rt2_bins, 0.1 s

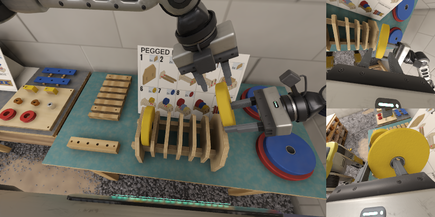R 320 -158 249, 4 86 -51, 100 -5 -1, 59. L 362 -104 339, -2 -50 -87, -4 -87 50, 44. Base. Head 4 56. Camera 111 5 589, 56 4 -83, 7 -100 0

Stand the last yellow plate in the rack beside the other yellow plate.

0 128 128 128 128 128 128 143 128 128 128 128 128 128 152 128 128 128 128 128
